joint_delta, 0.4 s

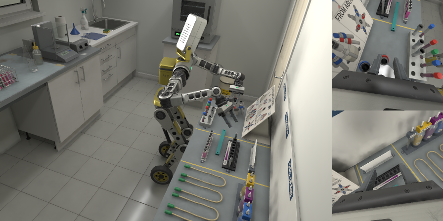R joints 102 100 -86 113 -116 73 44, 419 -546 1050, 61 -35 -71, -50 -87 0, 64. L joints 63 20 -61 83 -86 72 -48, 470 -48 913, -11 -69 -71, -99 16 0, 33. Torso joints 369. Base. Camera 210 -1793 1886, -12 83 -55, 98 18 6

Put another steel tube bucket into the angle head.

L518454461619428464687500 B500500500
